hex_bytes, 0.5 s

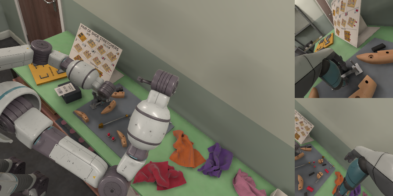R 177 843 755, 0 100 0, 46 0 89, 119, tips 21 -14 152, 30 130 154, 6 130 155. L -156 1275 1089, 0 100 -1, 62 -1 -78, 25, tips 22 -35 153, 34 -80 154, 9 -80 154. Base. Camera 1303, 9 74 67, 99 -13 0

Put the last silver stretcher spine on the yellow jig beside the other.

8008008008008008000008008008008008008008008008007F580280E800800800F377FE7CE8007FF82C7FC80084B801800800800
